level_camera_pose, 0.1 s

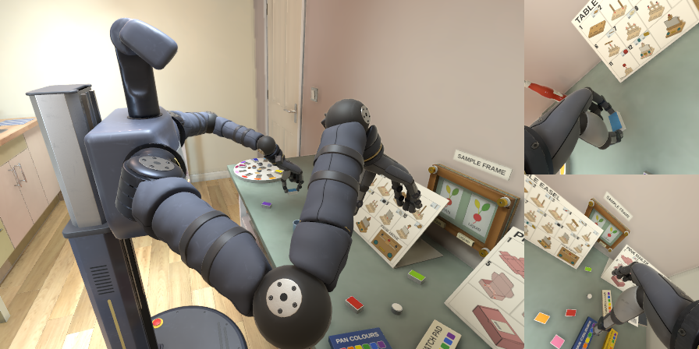R 241 313 528, 0 100 0, 97 0 24, 96, tips 15 -12 123, 21 106 124, 4 106 125, -13 107 122, -28 104 102. L 116 537 1055, 1 100 0, -97 1 -26, 21, tips 15 -21 124, 16 -69 125, 7 -44 63, -10 -43 56, -22 -42 51. Base. Camera 604, -1 41 91, 100 2 0
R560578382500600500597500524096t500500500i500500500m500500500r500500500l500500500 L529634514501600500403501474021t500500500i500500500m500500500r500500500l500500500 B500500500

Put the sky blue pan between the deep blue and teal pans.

L526634527500600500408501462006t501485497i502514496l501500500
